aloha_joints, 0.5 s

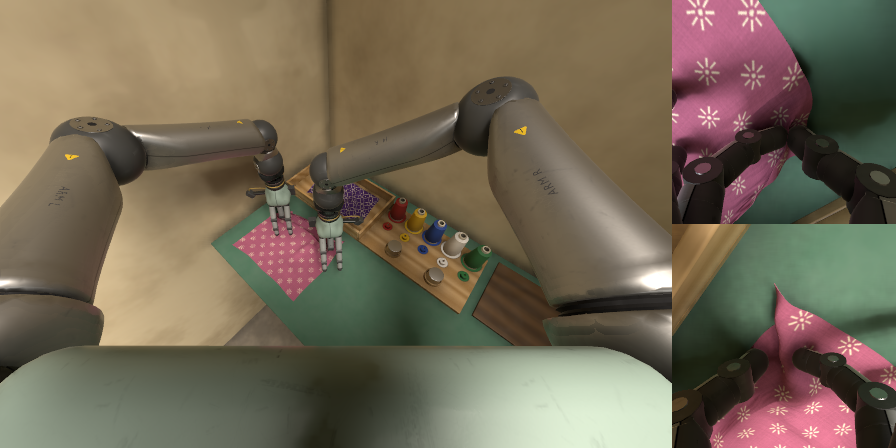R joints 96 1 -123 90 -57 6 -7, 485 21 824, 1 1 -100, -100 -9 -1, 16, tips 0 -20 145, 23 97 134, 0 13 146, -23 97 134. L joints 88 24 -113 74 -67 5 -36, 600 183 819, 0 0 -100, 100 6 0, 0, tips 0 11 143, 23 -78 145, 0 -4 145, -23 -78 145. Torso joints 742. Base. Head 0 56. Camera 125 1 1459, 56 0 -83, 0 -100 0
[1.543, 0.423, -1.971, 1.284, -1.166, 0.093, -0.624, 0.00, 0.000, 0.011, 0.143, 0.023, -0.078, 0.145, 0.000, -0.004, 0.145, -0.023, -0.078, 0.145, 1.683, 0.023, -2.141, 1.567, -0.996, 0.104, -0.115, 0.13, 0.000, -0.020, 0.145, 0.023, 0.097, 0.134, 0.000, 0.013, 0.146, -0.023, 0.097, 0.134, 0.742, 0.000, 0.000, 0.000, 0.001, 0.977]

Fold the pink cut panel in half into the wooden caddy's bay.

[1.543, 0.423, -1.971, 1.283, -1.167, 0.093, -0.624, 0.00, 0.000, 0.000, 0.138, 0.023, -0.078, 0.146, 0.000, 0.013, 0.135, -0.023, -0.078, 0.145, 1.686, 0.016, -2.135, 1.562, -1.002, 0.109, -0.111, 0.17, 0.000, -0.022, 0.145, 0.023, 0.099, 0.132, 0.000, 0.020, 0.147, -0.023, 0.100, 0.132, 0.742, 0.000, 0.000, 0.000, 0.001, 0.977]
